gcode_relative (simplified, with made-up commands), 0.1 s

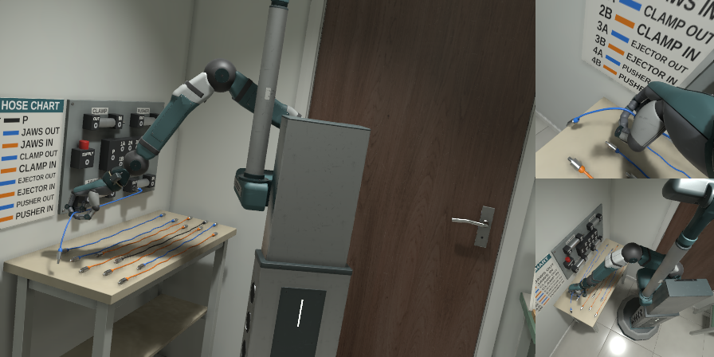R 18 654 129, -29 18 -94, 36 93 6, 0, tips 18 38 106, 20 48 107, 6 45 63. Base. Camera -1550 428 602, 97 -19 -18, -17 -97 15

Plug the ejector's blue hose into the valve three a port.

G91 G1 X0.0 Y0.0 Z0.0 A0.0 B0.0 C0.0 S0.5
